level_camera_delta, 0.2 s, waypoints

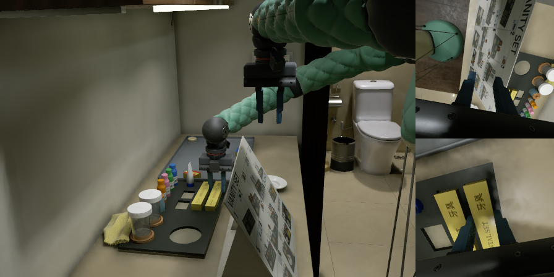R 10 588 1253, 0 100 0, 98 0 -20, 31. L 131 239 873, 0 100 0, -98 1 20, 30. Base. Camera 620, -1 31 95, 100 4 0

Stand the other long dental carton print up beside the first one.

R500505499500500500498 L500500500 B500500500
